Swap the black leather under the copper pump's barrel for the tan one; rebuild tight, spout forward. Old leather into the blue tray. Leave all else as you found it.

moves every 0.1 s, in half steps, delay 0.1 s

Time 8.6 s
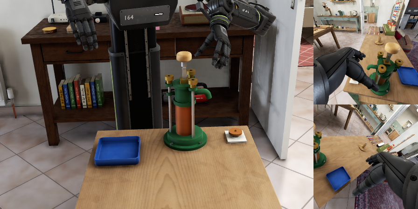C525 R454576514507600503540500408080t513490603i518589604m503590605r489590602l476588586e376540573 L536600540443577471454500589081t513510603i518411604m503410605r489410602l476412586e597594627

R615560502513482467500e544572443
R612560507515486463500e542586450
R603560512518488461500e541596458 Le500502500
R594558513519494460500e540604469
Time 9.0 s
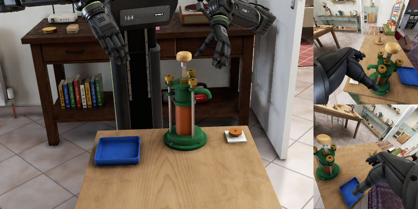C525 R476587514526596514549500413080t513490603i518589604m503590605r489590602l476588586e385555562 L536600540443577471454500589081t513510603i518411604m503410605r489410602l476412586e597594627

R581556513519498460500e535604480
R567552511521502461500e531602491
R551548511520504464500e521592501
R538540506518506468500e516580508
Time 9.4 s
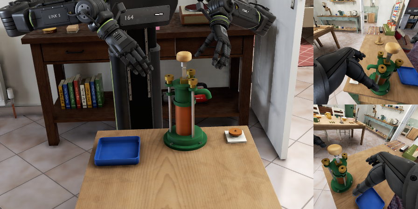C525 R487595516543587524550499413080t513490603i518589604m503590605r489590602l476588586e390567559 L536600540443577471454500589081t513510603i518411604m503410605r489410602l476412586e597594627

R526532505515506473500e513568510
R518524504511506481500e510552510
R510516503506504488500e506534508
Re505518504
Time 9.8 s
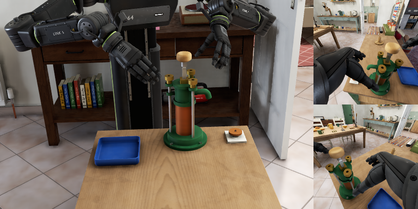C525 R492600517555578529547500412080t513490603i518589604m503590605r489590602l476588586e392579561 L536600540443577471454500589081t513510603i518411604m503410605r489410602l476412586e597594627

hold
R500500503502500499500
hold
hold
